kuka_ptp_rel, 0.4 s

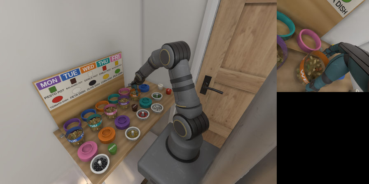R joints 22 24 -1 110 -21 10 26, 513 -194 954, 0 0 -100, 87 -50 0, 81, tips 12 -10 103, 18 84 105, 3 83 105. Torso joints 586. Base. Camera 2 372 1486, 53 -62 -58, -77 -64 -2

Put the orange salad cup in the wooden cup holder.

PTP_REL {A1 1.05, A2 -2.16, A3 1.32, A4 -0.61, A5 0.78, A6 2.86, A7 -0.75}
GRIP(64.2)
SET_thumb({thumb_x 0.7, thumb_y 10.1, thumb_z 2.0})
SET_index({index_x -0.7, index_y -7.5, index_z -0.2})
SET_middle({middle_x 0.0, middle_y -6.1, middle_z -0.3})
